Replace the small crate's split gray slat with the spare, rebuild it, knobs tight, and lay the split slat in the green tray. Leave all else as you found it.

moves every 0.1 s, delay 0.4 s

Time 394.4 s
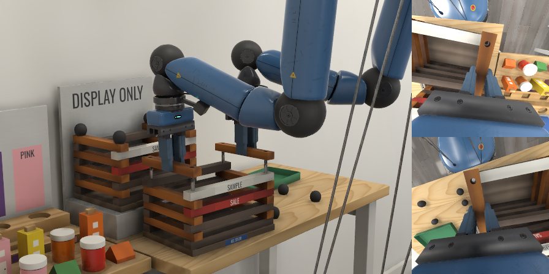C512 R526589631500600496425497434023e604548629 L484589594504600500426503433023e546550551

R500503499504500499500 L500503500499500504500
R500501499503500499500 L500501500500500504500
hold
hold
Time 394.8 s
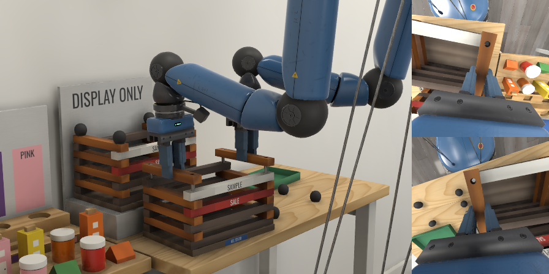C512 R526593632499600496426497433023e605548630 L484593594504600501426503433023e547550551

R500503500 L501503500
R500507500 L501507500
R500508500 L501508500
R500507500500500500523 L500507500500500500523
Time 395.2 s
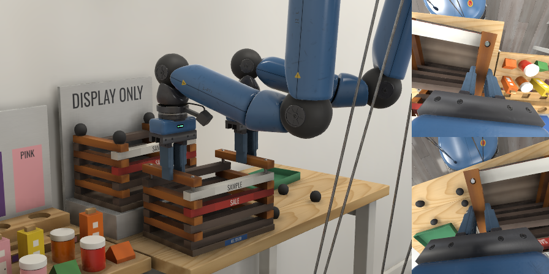C512 R526593631500600500426500433023e605548629 L484593594499600500426500433023e549550549

R500504500 L500504500
hold
hold
L500501500
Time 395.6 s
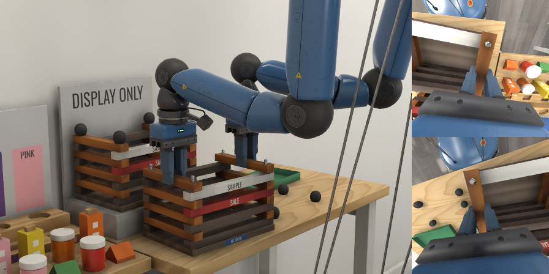C512 R526596631501600500426500433023e605548629 L484596594500600500426500433023e550550549

hold
hold
hold
R501492501 L500492500
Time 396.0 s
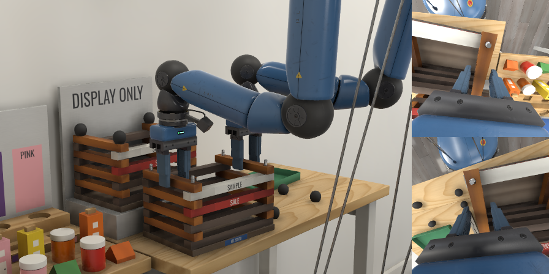C512 R526597631500600500426500433046e605549629 L484597594500600500426500433043e550550549

R503484505 L501485501
R508474516 L505480506
R513469527500499500500 L511480512
R518476537500498500500 L520487523500499500500
R522487545500498500500 L528495532500498500500
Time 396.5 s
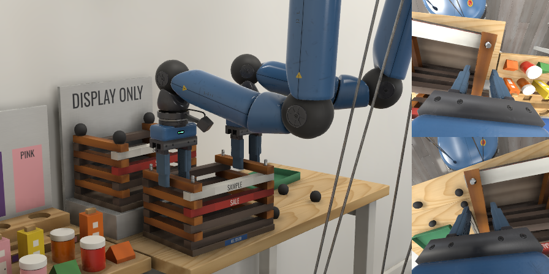C512 R526596632500600500426500433046e605549629 L484596594500600500426500433046e550550549

R523495548 L533498537500498499500
R523502548501498499500 L534499539500498499500
R523515547 L534500540
R522530547501498500500 L534501540501498500500
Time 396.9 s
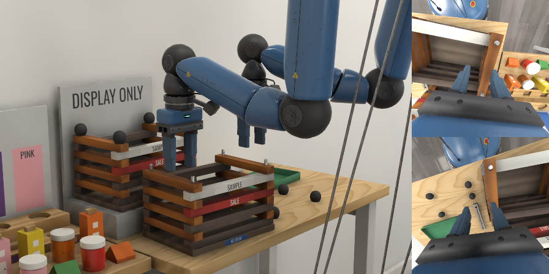C512 R531584642500600500427500432046e607549631 L489588599499600500426500433046e549550550

R522543547501498500500 L534501539
R523549547501498500500 L534500539500498499500
R522551544500498500500 L534500539500498499500
R519549539500498500500 L534500539
